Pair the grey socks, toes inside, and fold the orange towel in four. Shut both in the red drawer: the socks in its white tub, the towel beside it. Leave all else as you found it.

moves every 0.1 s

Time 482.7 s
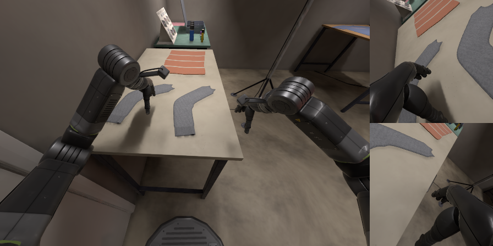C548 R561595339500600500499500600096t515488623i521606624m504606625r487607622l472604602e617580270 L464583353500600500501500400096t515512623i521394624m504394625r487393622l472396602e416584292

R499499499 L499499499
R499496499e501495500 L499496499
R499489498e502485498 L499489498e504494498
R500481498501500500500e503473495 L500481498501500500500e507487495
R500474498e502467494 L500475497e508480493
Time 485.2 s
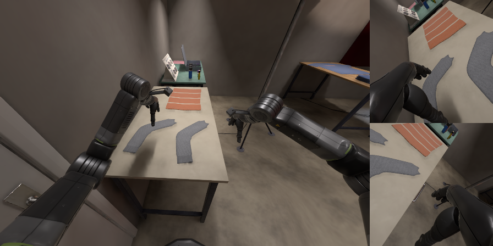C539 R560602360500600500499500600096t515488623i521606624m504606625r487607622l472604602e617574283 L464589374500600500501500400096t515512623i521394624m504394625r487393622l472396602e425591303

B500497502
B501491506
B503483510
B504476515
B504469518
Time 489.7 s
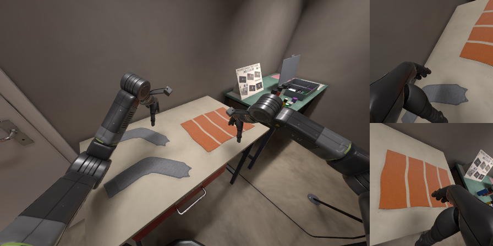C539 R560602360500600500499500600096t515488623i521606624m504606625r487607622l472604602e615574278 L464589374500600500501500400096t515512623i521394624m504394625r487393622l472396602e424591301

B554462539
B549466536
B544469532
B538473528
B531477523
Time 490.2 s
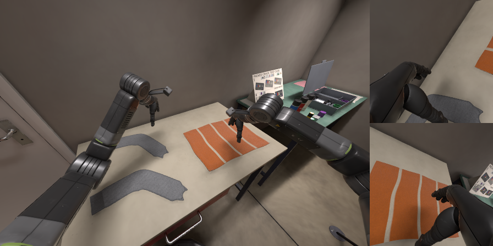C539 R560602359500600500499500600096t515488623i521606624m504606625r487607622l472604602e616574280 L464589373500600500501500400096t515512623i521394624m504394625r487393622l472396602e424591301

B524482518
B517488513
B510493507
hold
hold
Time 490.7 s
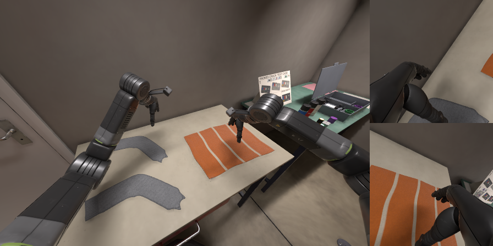C539 R560602359500600500499500600096t515488623i521606624m504606625r487607622l472604602e617574283 L464589373500600500501500400096t515512623i521394624m504394625r487393622l472396602e424591302

hold
hold
hold
hold
hold
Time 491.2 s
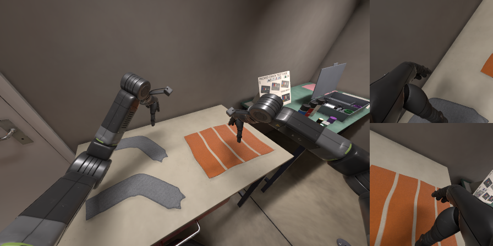C539 R560602360500600500499500600096t515488623i521606624m504606625r487607622l472604602e617574283 L464589374500600500501500400096t515512623i521394624m504394625r487393622l472396602e425591303

hold
hold
hold
R491501499500498500500t500502501i500498501m500497500r500497500l500498501 L493502499500503500500t500498501i500502501m500503500r500503500l500502501
R481504499500495500500t500508501i500492501m500492500r500492500l500494503 L487506499500507501500t500492501i500508501m500508500r500509500l500506503
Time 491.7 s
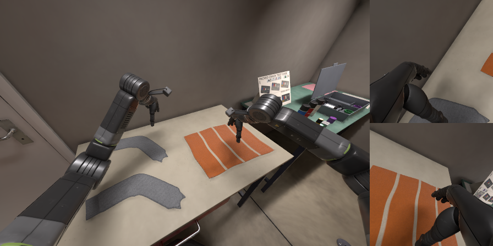C539 R558603360500600500497500600096t515489624i521604625m504604625r488604622l472603603e617574284 L463590374499600500499500400096t515511624i521396625m504396625r487395622l472397603e424591303

R471506498500493500500t500511501i500489501m500488500r500488500l500492504 L479510498501510501500t500489501i500511501m500512500r500512500l500508504
R466507498501492500500t500512500i500488500m500488500r500488500 L475511498501512501500t500488500i500512500m500512500r500512500
R462508498501491500500t500512500i500489500m500488500r500488500l501495502 L472513498501513502500t500488500i500511500m500512500r500512500l500505502
R461509498501490500500t500513500i500489500m500488500r500488500l501493503 L472514498501514502500t500487500i500511500m500512500r500512500l501507503
R459509498501490500500t500514500i500488500m500488500r500488500l500488503 L471515498502515502500t500486500i500512500m500512500r500512500l501512503
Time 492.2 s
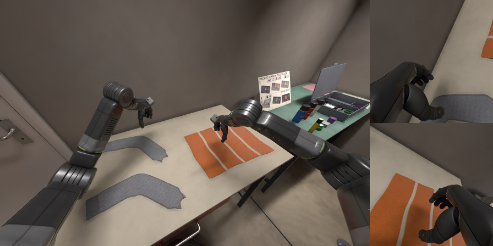C539 R541607359500600501482499598060t515509624i521584626m504585625r488584622l473592608e610577290 L450597373497600502477501403060t515491624i521416626m504416625r488416622l472408608e414595297

R458510498501489500500t500512500i500489500m500488500r500488500l500485502 L470515498502515501500t500488500i500511500m500512500r500512500l500515502
R458509498500489500500t500510500i500490500m500489500r500490500l500488500 L470515498502515501500t500490500i500512500m500512500r500511500l500512500
R459509498500489500500t500508499i500495499m500497499r500495500l500493499 L470515498501515501500t500498500i500502500m500501500r500505500l500508499
R459509498501490500500t500498500i500498500m500499500l500501500 L471514498502515502500t501484497i500509498m500504499r500504500l500505500
R459510498501490500500t500501500i500498500m500498500r500499500l500498500 L471514498502515502500t500499500i500502500m500503500l500502500
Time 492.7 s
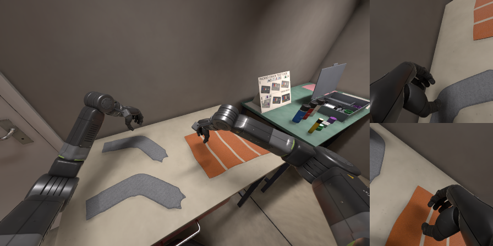C539 R520613359500600501464499593039t515520624i521573625m504574625r488574622l472578609e599581298 L436604373495600506452503412031t516474623i521430625m504427625r488428622l473425609e404598289

R459510498501490500500t501512498i500493499m500495499l500497500 L471515498502515501500t500497500i500503500m500502500l500502500
R459509498501489501500t500501500i500499500m500498500l500499500 L471515498502515501500t501486496i500509498m500506499
R460509498501489501500t500506499i500496500m500498500l500499500 L471514498502515501500t500502500i500499500m500501500
R460510498500490501500t499495501i500503501m500501501e471510509 L471514497502515501500t499506501i500497501
R460510498500490500500 L471514498502515501500
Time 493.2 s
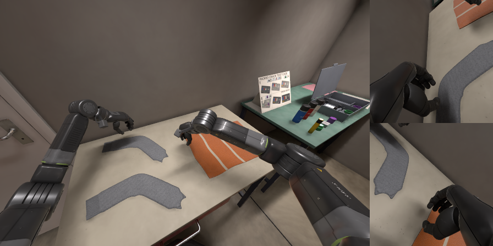C539 R499618359499600501447498585031t515525624i521570625m504571625r488573622l472575609e585584304 L421613373496599511430505428030t515475624i521430625m504430625r488429622l473427609e397598283

R460510498501490500500 L472515498502515501500
R460509498501489501500 L472514498502515501500m500499500
R460509498501489501500 L471514497502515501500
R460509498501489501500 L471514498503516501500
R460510498501490501500e469493508 L471515498503515501500
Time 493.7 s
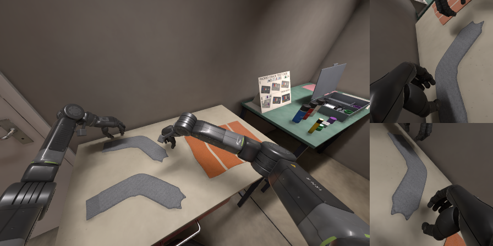C539 R479623358498600502432497573035t515522624i521572626m504572625r488573622l472575609e570585308 L406621372498599516414506450033t515477624i521430626m504429625r488429622l473427609e394595282

R462511498501490501500e470492507 L472516498502515501500
R465512498501491501500e469497504 L473517498502514501500
R474516498500493500500e474506499 L478519498502512500500
R483520498500495500500e481508497 L484521498502509500500
R492522499e490505498 L491523498501506501500
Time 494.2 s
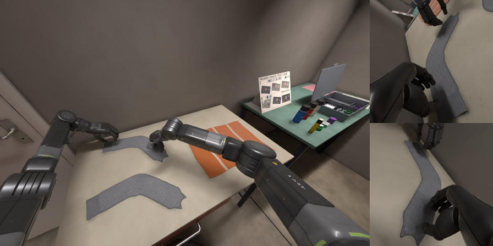C539 R465632358498600502423497564035t515522624i521572626m504572625r488573622l472575609e557585309 L395631372502598519405508468033t515477624i521430626m504429625r488429622l473427609e395590286

R497521499e495501500 L496524499500503501500
R500518499e497501500 L500521499
R500514499 L501516499
R501508499 L501508498
L501505498
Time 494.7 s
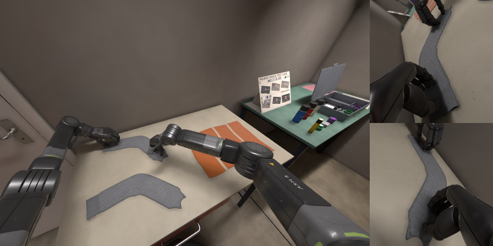C539 R464639358498600503423497564034t514523624i521572626m504572625r488573622l472575609e555586309 L393639372501598519405507470033t514477624i521430626m504429625r488429622l473427609e397590289

hold
Lt502501501
Rt501499501
R500502500t501504501i500494500m500495500r500495500l500495500 L502504499t501497501i500506500m500505500r500505500l500505500
R499502501 L503504499
R498503502t501506500i500494500m500495500r500495500l500495500 L504504500t501496500i500506500m500505500r500505500l500505500
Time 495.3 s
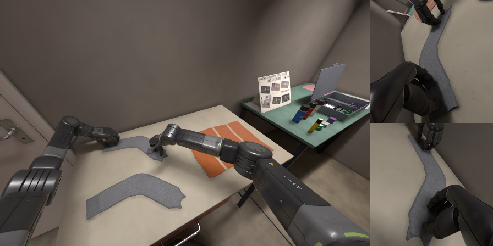C539 R463639359498600502423497564029t514524625i521568626m504568626r488569622l472571609e554586310 L393638373501598519405506470027t513475624i521434626m504433625r488433622l473430609e397590289

R499503502t501507500i500493500m500495500r500495500l500495500 L505504500t502495500i500506500m500505500r500505500l500505500
R499503502t501507500i500494500m500495500r500495500l500495500 L506504500t502495500i500506500m500505500r500505500l500505500
R499503502t501506500i500493500m500495500r500495500l500495500 L506504500t502495500i500507499m500505500r500505500l500505500
R499503502t500507500i500493500m500494500r500495500l500495500 L505504500t502495500i500507499m500505500r500505500l500505500
R499503502t500506500i500493500m500495500r500495500l500495500 L505504500t502496500i500506500m500505500r500505500l500505500
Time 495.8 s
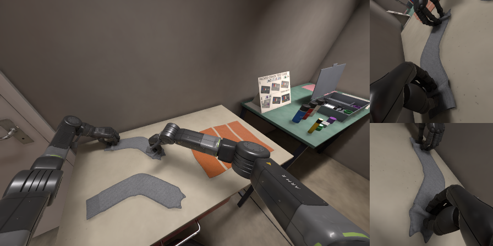C539 R462639360498600502423497564012t515532625i521559626m504560626r488561622l472563609e552585309 L395639373501598519405507470013t513469624i521443625m504440625r488440622l473438609e397590289

R499503502t500507499i500492499m500494499r500494500l500494500 L505503500t502496500i500505500m500505500r500505500l500505500
R498503502t500507500i500492499m500494500r500494500l501494500 L505503500t502496500i500505500m500505500r500505500l500505500
R499502502i500493499m500495500r500494500l501494500 L505503500t501496500i500505500m500505500r500505500l500505500
R499502502t500502499i500494498m500495500r500494500l500494500 L505503500t501495500i500505499m500505500r500506500l500505500
Rt500501499m500494500r500494500l500495500 Lt501495500i500504499m500505500r500506500l500505500
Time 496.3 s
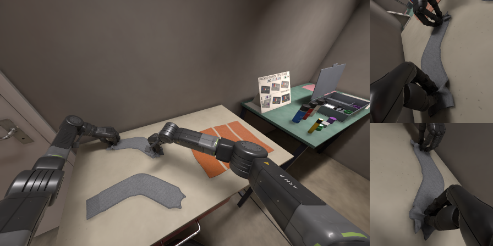C539 R460639361498600502423497564000t515536626i521550626m504553626r487552622l472554609e550585309 L397638374501598519405507470001t513465625i521450625m504448626r487448622l472446609e398591290

R500503501i500498499m500494499r500495500l500495500 Lm500506500l500505500
R502497500t501515496i499494498m500498498 L502498498t503483494i499509496m500505497
R503487499t504531488i498486494m501495496 L502488497t505467485i498518492m501509495
R504475495t506545477i497479489m501491494 L504475494t508456475i497525487m501512492
R506465487t507546474i497475487m501489494 L507464488
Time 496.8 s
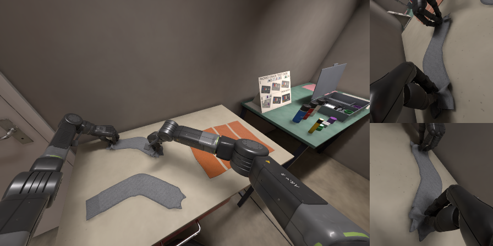C539 R461634360498600502423497564000t513538625i521550625m504550625r487547622l472549609e552583309 L398634372501598518405507470000t513462624i521451625m505451625r488453622l472451609e397591287

R509464482t508545474 L509463482
R510469482 L509469481i497524487
R507479487t508544474m500488493 L507480487
R504490494 L504490494
hold
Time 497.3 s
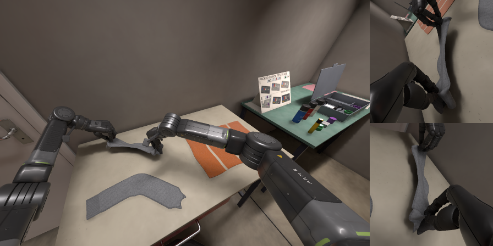C539 R464622354498600503424497564000t514539625i522550625m508552626r487547622l472549609e558578312 L401622367501598519405507470000t513461624i522451625m506450626r488453622l472451609e392594281

hold
hold
hold
hold
R501498499 L501498498
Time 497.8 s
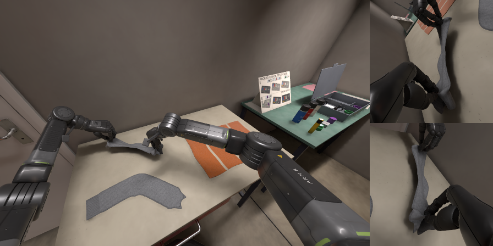C539 R464622354498600502423497564000t514539625i522550625m508552626r487547622l472549609e559578311 L401622366501598518405507470000t513461624i522451625m506450626r488453622l472451609e392594281

R502498498
L502498498
L502498499
hold
hold
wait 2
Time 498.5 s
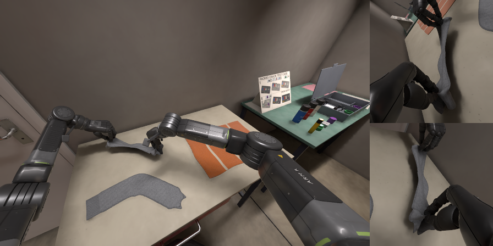C539 R464622353498600502423497564000t514539625i522550625m508552626r487547622l472549609e559578311 L401622366501598518405507470000t513461624i522451625m506450626r488453622l472451609e392594281

hold
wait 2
R505498491500497501500 L504498487499498500500
R511497481501494501500 L508498474498496499500
R517497471501492501500 L513497460497494498500
R519497465501491502500e529508494 L516496453496493497500
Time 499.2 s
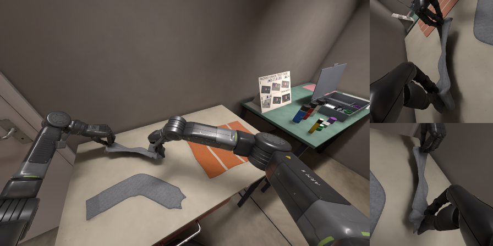C539 R468621345496600503419495558000t514540625i522549625m508552626r487547622l472549609e565578311 L405621355502599516407508464000t513461624i522451625m506450625r488453622l472451609e388598272

R521497463501490502500e530508493 L517497450496492497500
R522497462501489501500e530506492 L517497450495492497500
R521499461500489501500 L517498449495491497500
R519501461500491501500 L516497449495491496500
R516505462500493501500 L515499450496492496500
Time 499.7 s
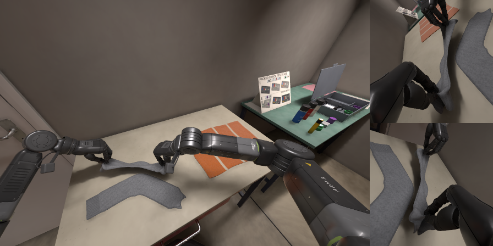C539 R478621327493600504410492543000t514540625i522549625m508552626r487547622l472549609e580582307 L412621330506599509414509449000t514461624i522451625m506450625r488453622l472451609e380604249

R513508463500494501500 L515501451496494497500
R510511466 L513507453497495498500
R507513469 L510512456498497498500
R505516471500499500500 L507517459
R504518475 L505520464499500500500
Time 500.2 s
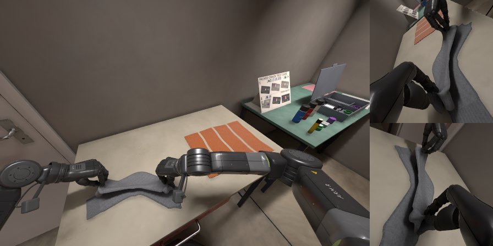C539 R481628311492600504408491539000t514540625i522549625m508552626r487547622l472549609e586587303 L417626308508599506418511444000t514460624i522451625m506450625r488453622l472451609e381608225

R503519481 L504522471
R503519486499500500500 L503523479
R502518490 L503522486
R502516493 L502520491
R501510496 L501512495
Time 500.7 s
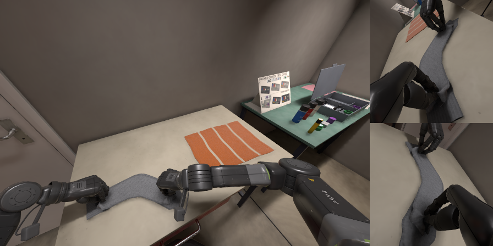C539 R482637305492600503408491539000t514540625i522549625m508552626r487547622l472549609e587594299 L418637299508600506418510444000t514460624i522451625m506450625r488453622l472451609e387612212

R501504499 L501505498
hold
hold
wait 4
R503499499t507542476i496477488m497488494r500501500l500501500 L499500499t507462478i497522488m499511493r500499500l500499500
R506499498t504525488i498493497m496498497r499509501l498509501 L497500498t504478489i498509495m498501497r499491501l499493501
